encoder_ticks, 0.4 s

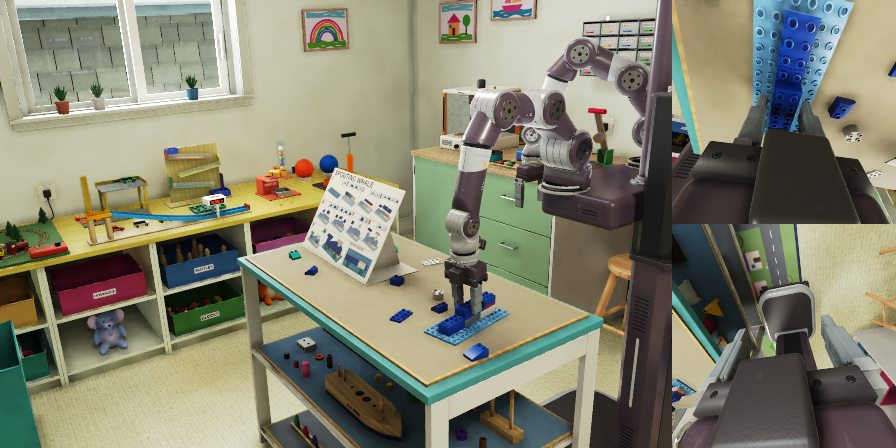R joints -30 24 26 110 0 20 31, 349 -20 165, 0 0 -100, 0 -100 0, 94. L joints 91 43 29 94 3 20 5, 56 532 62, 2 -11 -99, 99 17 0, 43. Torso joints 744. Base. Camera -952 1495 731, 82 -48 -31, -52 -85 -5
1703,2317,2346,3297,2046,2279,2395,94,3088,2542,2379,3120,2082,2271,2110,43,744,0,0,2048

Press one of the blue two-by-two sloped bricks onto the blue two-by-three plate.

1704,2318,2347,3297,2046,2278,2394,94,3084,2502,2373,3146,2070,2287,2119,43,745,0,0,2048
